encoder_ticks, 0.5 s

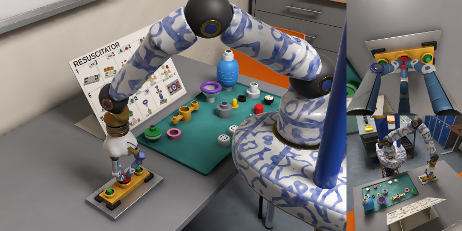R joints -60 49 -25 97 30 40 -33, 428 325 69, 0 0 -100, 62 78 0, 6, tips 0 -12 146, 8 5 146, -10 6 146. Torso joints 522. Base. Camera -248 896 833, 54 -64 -55, -78 -63 -3
1369,2609,1763,3153,2389,2506,1678,6,0,-12,146,8,5,146,-10,6,146,522,0,0,2048

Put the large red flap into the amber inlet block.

1369,2619,1766,3144,2390,2505,1682,0,0,-1,140,-5,-5,137,5,-3,137,522,0,0,2048
